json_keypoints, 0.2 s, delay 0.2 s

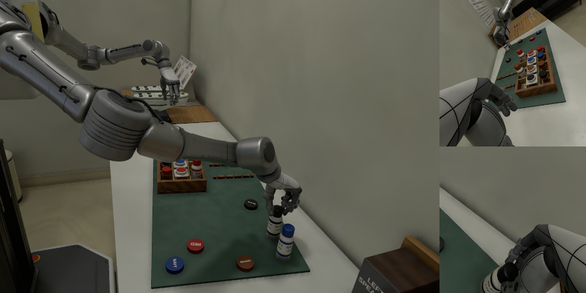R 745 -455 110, 0 0 -100, 100 2 0, 24, tips 15 29 134, 26 71 136, 7 69 135, -11 43 69. L 573 309 211, 0 0 -100, -34 94 0, 60, tips 12 -13 134, 26 -89 136, 7 -89 135, -11 -44 71. Base. Camera 310 -1050 636, 33 84 -43, 94 -34 7
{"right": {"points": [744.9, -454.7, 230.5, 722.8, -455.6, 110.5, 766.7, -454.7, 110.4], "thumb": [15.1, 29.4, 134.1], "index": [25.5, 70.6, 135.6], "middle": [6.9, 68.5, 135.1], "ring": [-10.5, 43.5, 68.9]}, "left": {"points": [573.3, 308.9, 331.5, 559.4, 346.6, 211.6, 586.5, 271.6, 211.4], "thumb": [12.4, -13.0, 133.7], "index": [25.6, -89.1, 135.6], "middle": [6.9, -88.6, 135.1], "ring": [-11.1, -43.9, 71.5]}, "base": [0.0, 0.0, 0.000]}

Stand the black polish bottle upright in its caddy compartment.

{"right": {"points": [744.4, -451.4, 267.0, 729.8, -452.1, 147.1, 758.7, -451.5, 147.0], "thumb": [16.1, 41.4, 131.2], "index": [24.5, 64.1, 133.8], "middle": [6.9, 64.5, 133.2], "ring": [-10.5, 43.5, 64.2]}, "left": {"points": [573.5, 308.9, 331.4, 559.6, 346.5, 211.4, 586.7, 271.4, 211.3], "thumb": [12.7, -12.9, 133.7], "index": [25.5, -89.4, 135.3], "middle": [6.6, -88.9, 134.8], "ring": [-11.1, -43.9, 71.6]}}
